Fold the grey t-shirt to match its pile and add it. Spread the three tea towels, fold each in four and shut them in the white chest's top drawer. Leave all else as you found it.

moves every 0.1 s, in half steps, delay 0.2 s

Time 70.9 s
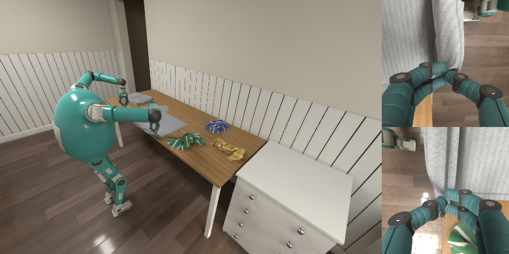C532 R430700547500600500563500577000t500494642i512507644m488505644e449626476 L337680629494600493430490430000t500506642i512494644m488494644e267611632

R519504517500522500500 L544508546504490496500
R518506516500520500500 L544512546504490496500
R517506517500520500500 L541514546503490497500
R517508517500522500500 L540518545504492499500e542510504
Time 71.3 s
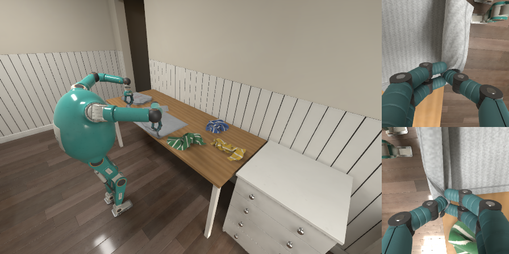C532 R434701551501600500575500566000t500494642i512507644m488505644e449627479 L347682640496600495434493425000t500506642i512494644m488494644e275614634

R517508517501522499500 L540522545504492499500e542510501
R517512517501522499500 L540528542504492496500
R517512517500522500500 L539532540504492496500
R514516514500522500500 L534540539503492497500
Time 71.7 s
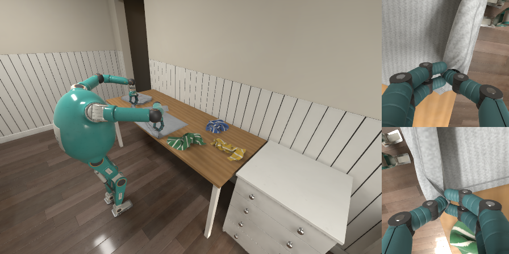C532 R437702554501600500584499555000t500494642i512507644m488505644e448628481 L355685648497600497439495421000t500506642i512494644m488494644e283616635

R514516514501524499500 L533540538503492497500
R514518512501524499500 L532544533503494497500
R511520512500524500500 L529548530504494499500
R510520510500526500500 L523554525
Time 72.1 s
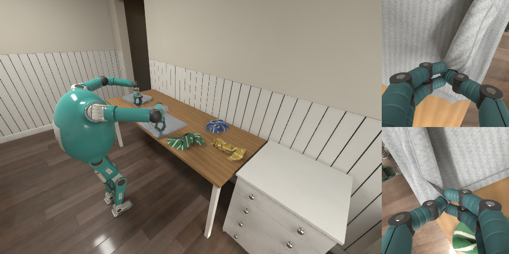C532 R441706558501600500593499537000t500494642i512507644m488505644e447632484 L363695657499600498444498417000t500506642i512494644m488494644e294623634

R508520509500526500500e498506510 L518554519501496499500
R506520506500524500500t500522486 L512552516
R503518503501520499500 L508548512501498499500
R501514501501516499500 L506538506501498499500
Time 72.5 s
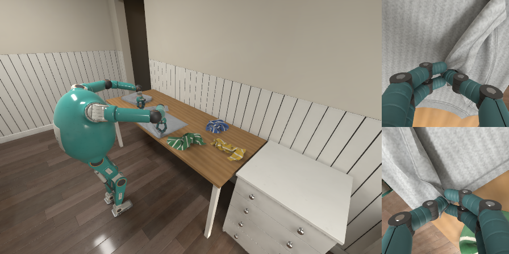C532 R442711560500600500598500520000t500495642i512507644m488505644e447634487 L367707662500600499446499416000t500506642i512494644m488494644e301631632

R501510501500512500500 L501530501
R501506501 L501516501
R500502500
L500500500
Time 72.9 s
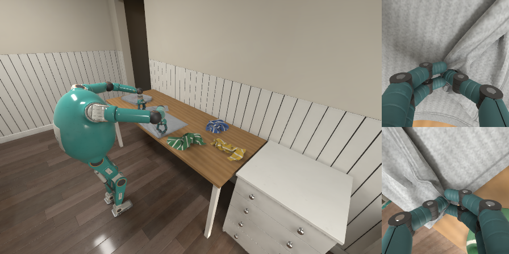C532 R443713560501600500599499510000t500495642i512507644m488505644e446635487 L368713663500600500447500415000t500506642i512494644m488494644e303634631

hold
Rt500520488i500483492m500485493 Lt500479488i500517492m500516492
Rt500515491i500487494m500489495 L501500501t500484491i500513494m500512494
R503500500t500514493i500488495m500491496 Lt500486493i500511495m500511495
R506500500t500509496i500492497m500494498 L503498503t500491496i500508497m500507497
R506500500t500498500i500502500m500504501 L504498504t500502500i500498500m500498500
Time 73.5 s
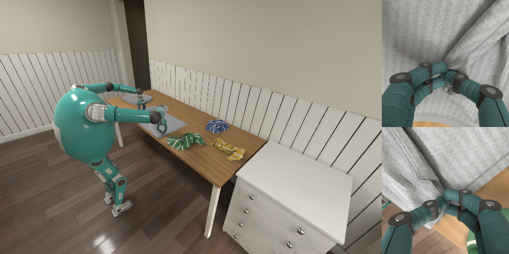C532 R443713560501600500599499511000t500494642i512507644m488505644e446635487 L368713663500600500447500415000t500506642i512494645m488494645e303634631

R506500500t500491502i500508501m500510502 L503500506t500509503i500492502m500492502
R507500502t500490503i500508502m500509502 L503500506t500510503i500491502m500492502
R507500502t500488503i500510502m500511502 L503500506t500512503i500489502m500489502
R506500500t500493501i500506501m500506501 L506500506t500506501i500495501m500495501
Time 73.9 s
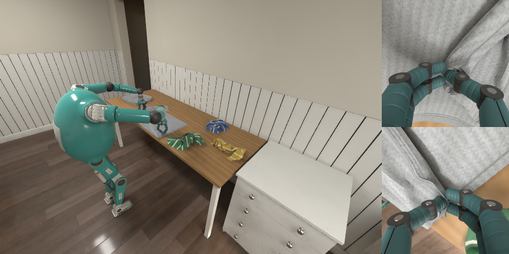C532 R444713560501600500599499511005t500489644i512511645m488511646e446635487 L369713664500600500447500415004t500511644i512490646m488490646e305635631

R506500500t500493500i500507500m500507500 L504500504t500507500i500493500m500493500
R507500502t500497500i500503500m500503500 L504500504t500503500i500497500m500497500
R507500502t500494500i500506500m500506500 L503500506t500506500i500493500m500493500
R506500500t500497500i500504500m500504500 L503500506t500503500i500497500m500497500
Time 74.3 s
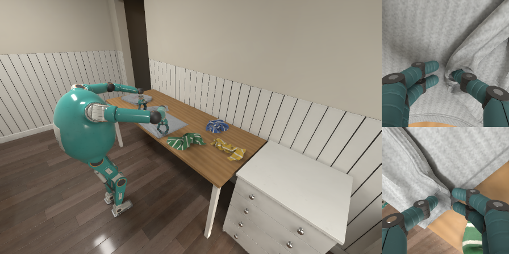C532 R445713560501600500599499511023t500479646i512519647m488519647e446635487 L370713665500600500447500415022t500520646i512481647m488481647e307635630

R506500500t500495500i500506500m500506500 L503500506t500506500i500494500m500494500
Ri500503500m500503500 L503500506t500503500i500497500m500497500
R503500500t500496500i500504500m500504500 Lt500504500i500495500m500495500
R503500500 L501500501
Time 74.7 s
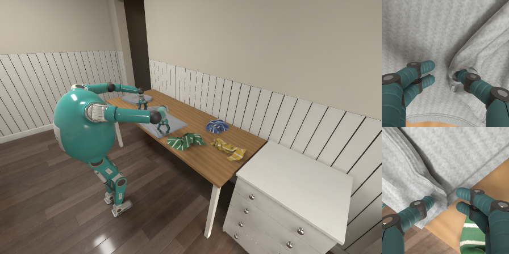C532 R447713560501600500599499511032t500475646i512524647m488524647e446635487 L370713666500600500447500415031t500525646i512477647m488477647e308635630

hold
hold
hold
R510498502 L507500510
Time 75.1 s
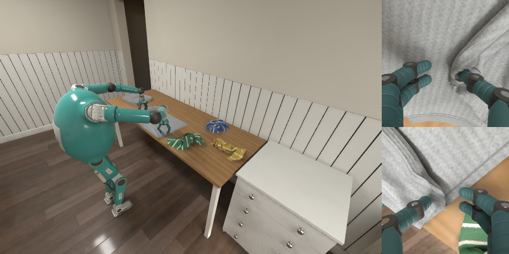C532 R447713560501600500599499511040t500471646i512528647m488528647e446635487 L371713666500600500447500415040t500529646i512472647m488472647e308635629

R523498503 L512500521
R530496505 L516496526
R531492504 L516492526
R525482503 L514484520
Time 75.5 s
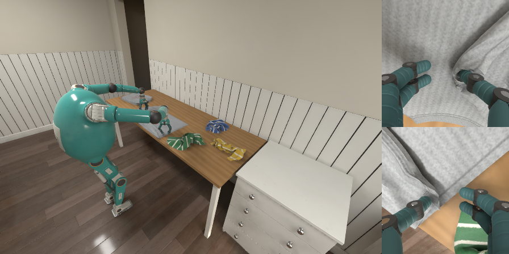C532 R451713561501600500599499511040t500471646i512528647m488528647e446635488 L373713670500600500447500415040t500529646i512472647m488472647e314636627

R518476502 L511478514
R514468500 L507468513
R511462500 L505460509
R508452500 L504452507
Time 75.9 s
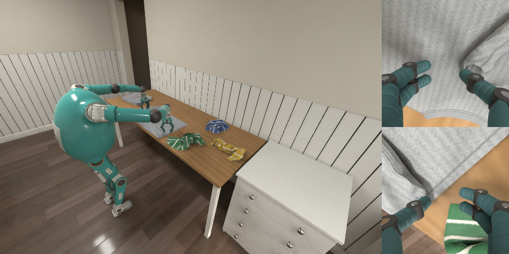C532 R455709562501600500599499511040t500471646i512528647m488528647e446634489 L375709673500600500447500415040t500529646i512472647m488472647e321636624

R506448500 L504448504
R503456500e503472497 L503456503
R500470500 L500470500
R500484500 L500486500
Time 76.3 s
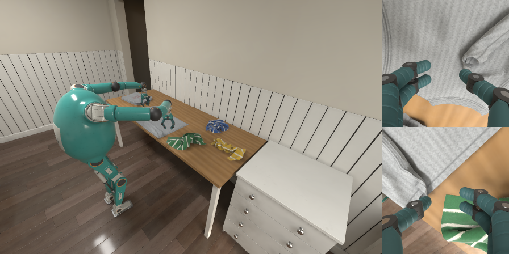C532 R457698562501600500599499511040t500471646i512528647m488528647e447628488 L376698675500600500447500415040t500529646i512472647m488472647e322630624

L499494501
hold
hold
R500500500500494500500t500499500i500501500m500501500 L500500497500494500500t500501500
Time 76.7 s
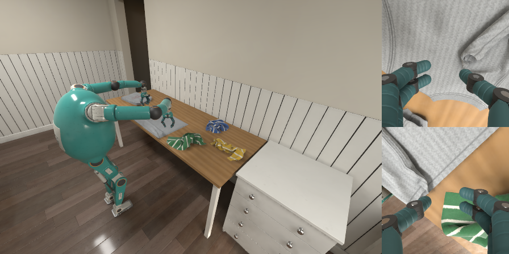C532 R457696562501600500599499511040t500471646i512528647m488528647e447626488 L376696675500600500447500415040t500529646i512472647m488472647e322629624

R497502500501484501500t500498500i500502500m500502500 L499500496500486500500t500502500i500499500m500498500
R497502500501476501500 L497502494500480500500
R496502498500472500500t500498500i500502500m500502500 L497502491500476500500t500503500i500498500m500498500
R496500498500468500500 L497502491500474500500
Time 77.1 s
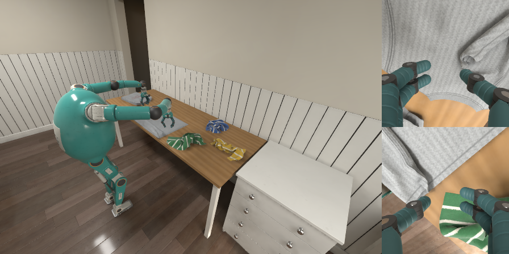C532 R457696562500600500598500519042t500470646i512529647m488529647e447627487 L376696674500600500453500412042t500530646i512471647m488471647e320628625

R496500498500464500500t500498500i500502500m500502500 L497502491500472500500t500502500i500497500m500498500
R496502501500464500500i500502500 L499502490500470500500
R496502501499464501500t500497500i500503500m500503500 L499502490499470499500t500502500i500497500m500497500
R494502500499464501500 L497502489499472499500
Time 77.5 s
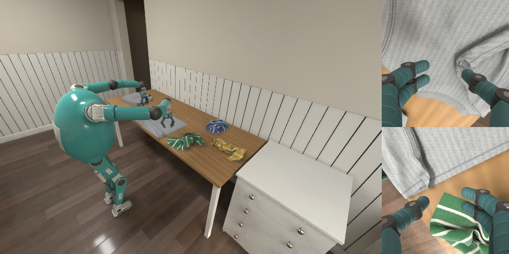C532 R456696561500600501591499542046t500468646i512531647m488531647e447627487 L375696672500600501472501404046t500532646i512469647m488469647e317628627

R496502498500464500500t500497500i500503500m500503500 L496500490499472501500t500503500i500497500m500497500
R496502498500464500500 L496500490499470501500i500498500
R496502498500464500500t500498500i500503500m500503500e500494500 L499502490500470500500t500503500i500498500m500497500
R494502500500464500500i500502500m500502500 L497502491500470500500
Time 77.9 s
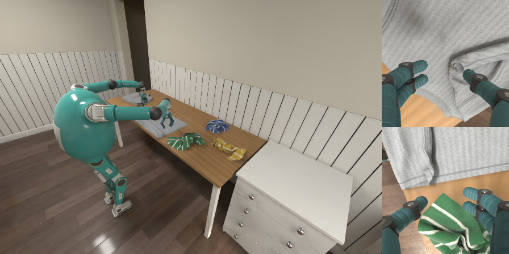C532 R455697561500600500576500565051t500465646i512533647m488534647e447627487 L375697670500600500493500400051t500534646i512466647m488467647e314628628

R494500500500466500500t500497500i500503500m500503500 L496500490500470500500t500503500i500497500m500497500
R496502498500466500500t500498500i500502500m500502500 L497502489500472500500
R496502498500464500500t500497500i500502500m500502500 L497502489500472500500t500502500i500497500m500498500
R496502498500464500500 L496502490499470499500
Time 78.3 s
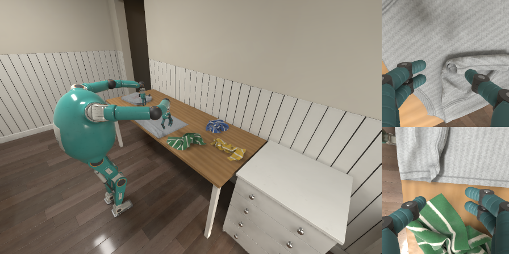C532 R454697561500600500553500585057t500463646i512536647m488536647e447627487 L374697668500600500518500402057t500538646i512464647m488464647e310627630

R494502500499464501500 L496502490499470499500
R494502500499464499500i500501500m500501500 L497502491499470499500
R494502500499464496500 L499502490499470496500
R496502498499464496500 L496502490499470496500
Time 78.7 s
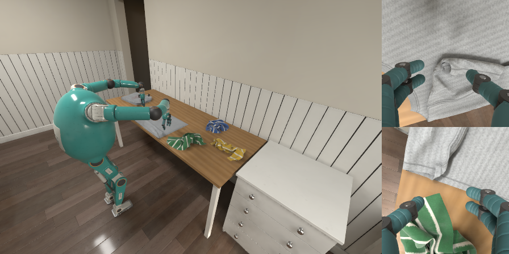C532 R453697561500600500528500596059t500461646i512537647m488537647e447627487 L373697666501600500540500408059t500539646i512462647m488463647e308627631

R494500500496464496500 L496500490499472496500
R494500500496464496500 L497500489499472496500
R494502500499466496500e500492503 L496500490499470496500
R497502500499466496500 L496502490500470494500
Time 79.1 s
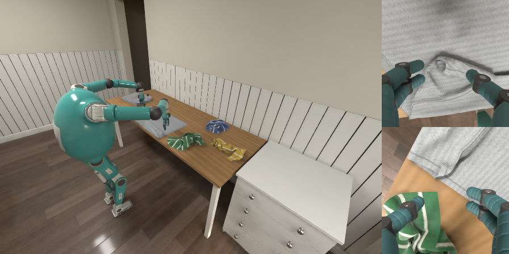C532 R451698561504600499501501600060t500461646i512538647m488538647e447627487 L373698663504600500559498419059t500539646i512462647m488463647e303626632

R497500500499464496500 L496502490500470494500
R493502498496464496500 L497502489497470494500
R493502498496466496500 L497502489497470494500
R494502500499464496500 L496502490499470496500
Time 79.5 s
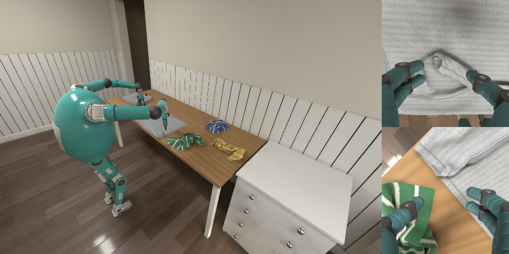C532 R451698561508600499475503597060t500461646i512538647m488538647e447626487 L372698661508600501576495435059t500539646i512462647m488463647e299626633

R494502500499464496500 L496502490499472496500
R496502498499464496500 L496500490499472496500
R494502500499464496500 L497502489499470496500e486490503
R494502500496466496500 L496504487499470496500
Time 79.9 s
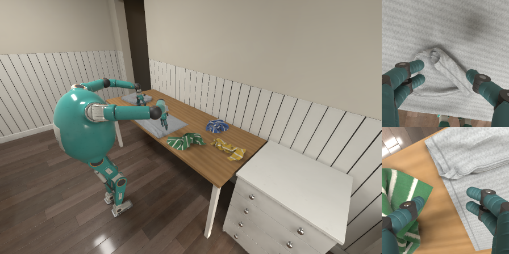C532 R449698561511599500453505588060t500461646i512538647m488538647e447626487 L371698659511599502587492451059t500539646i512462647m488463647e296626634

R493502498496466496500 L496502487500472494500
R493502498496466496500 L495502489497474494500
R493504498493464496500 L493502487497476494500
R492504500493464496500e497492508 L493504484497476494500
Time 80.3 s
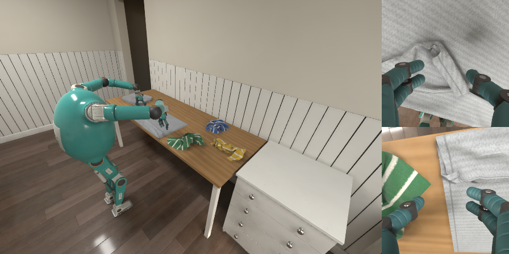C532 R448699560515599501429510570060t500461646i512538647m488538647e448625486 L370699656514599504596487473059t500539646i512462647m488463647e291624634

R490504498493466496500 L493506484496476493500
R490504498493466496500 L492504486494476494500
R489508500493464496500 L492506486496476496500
R492506500493466496500 L495506486497476494500
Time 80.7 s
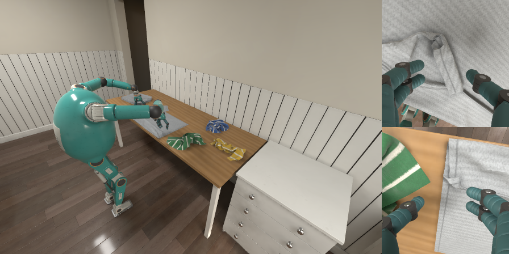C532 R446700560518598500414516548060t500461646i512538647m488538647e447624487 L369700653518598505598482491059t500539646i512462647m488463647e287624634

R493506498493466496500 L492508486497476494500
R493508498493466496500 L493508487496476493500
R492508500493464496500 L495508489494476494500
R494510500494464494500 L499510490496476496500
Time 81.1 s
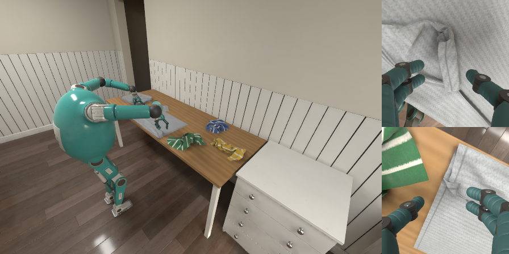C532 R444701560522598500405521523060t500461646i512538647m488538647e447624488 L368701650522597506597478510059t500539646i512462647m488463647e284624635

R496512498494466494500 L499512490497476494500
R499516499493474496500 L499518493497480494500
R500520500494482497500 L500522497497486497500
R503530500499490499500 L503530500
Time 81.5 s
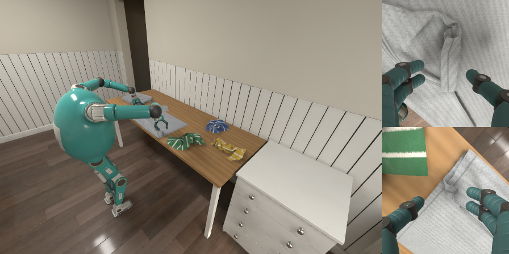C532 R444704560525597502403525498060t500461646i512538647m488538647e447625489 L367704648524597508593474527059t500539646i512462647m488463647e282626635

R504538502 L504536502
R503534500e498512507 L504534502
R503524500 L503524503
R501512501 L501512501
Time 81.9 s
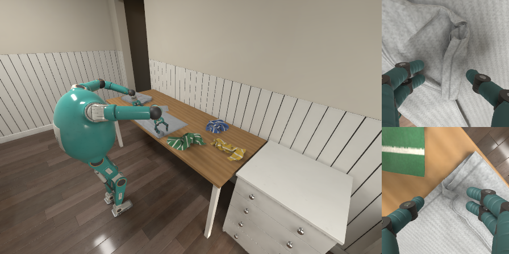C532 R444711560526597502404526494060t500461646i512538647m488538647e446628490 L368711648524597508592475530059t500539646i512462647m488463647e283630634

L500504500
hold
R500500500
L501500499
R506500500 L510500502
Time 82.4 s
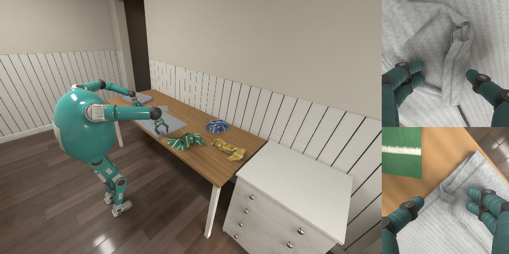C532 R444713560526597502404526494060t500461646i512538647m488538647e446629490 L368713648524597508592475529059t500539646i512462647m488463647e284631634

R511500500 L518500505
R518502499 L527500508
R523502501 L532500508
R525500501 L535500511
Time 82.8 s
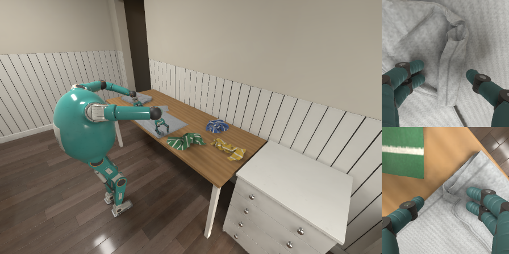C532 R447713560526597502404526494060t500461646i512538647m488538647e446629490 L372713649524597507592475530059t500539646i512462647m488463647e287632634

R525500501 L537500512
R525500501 L538500511
R524500502 L537500509
R524500502 L535500511
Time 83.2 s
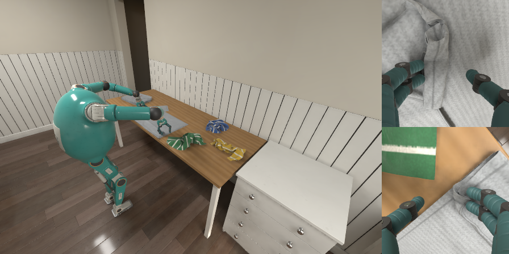C532 R452713560526597502404526494060t500461646i512538647m488538647e447629489 L380713651524597507592475529059t500539646i512462647m488463647e295633633

R524502502 L534500512
R524502502 L532500511
R523500501 L532500511
R523500501 L532500511
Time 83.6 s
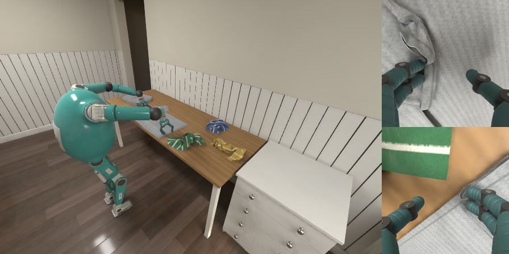C532 R457713561526597502404526494060t500461646i512538647m488538647e447629489 L386713653524597508592475529059t500539646i512462647m488463647e301635631

R524500502 L532500511
R523502503 L531500509
R521500505 L529500511
R520500503 L528500512
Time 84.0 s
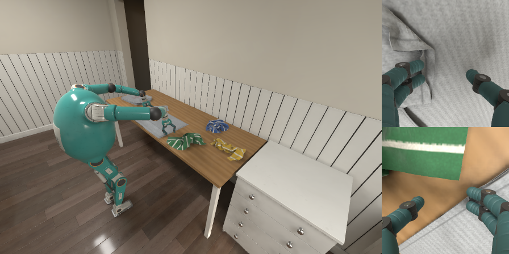C532 R462713561526597502404526494060t500461646i512538647m488538647e447629489 L393713656524597508592475529059t500539646i512462647m488463647e309636629

R521500505 L529500511
R521500505 L528500509
R521496505 L527496511
R518486505 L525486512
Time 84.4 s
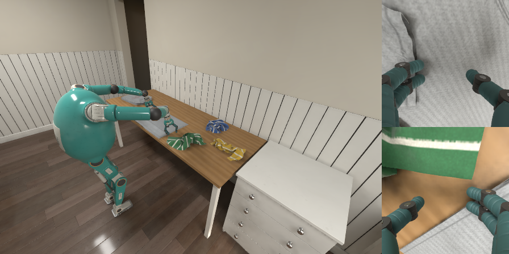C532 R466713562526597502404526494060t500461646i512538647m488538647e446630490 L400713658524597508592475529059t500539646i512462647m488463647e318638625

R517476506 L522476509
R514472506 L514472506
R510470507 L507470504
R507468507 L503470506
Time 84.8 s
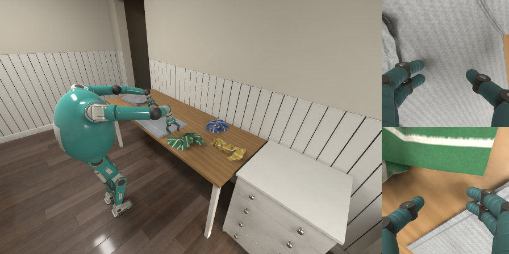C532 R471709563526597502404526494060t500461646i512538647m488538647e446629491 L405708660524597508592475529059t500539646i512462647m488463647e326637620

R504468507 L500468506
R501468507 L498468504
R500472508 L498472504
R497478506 L496478504
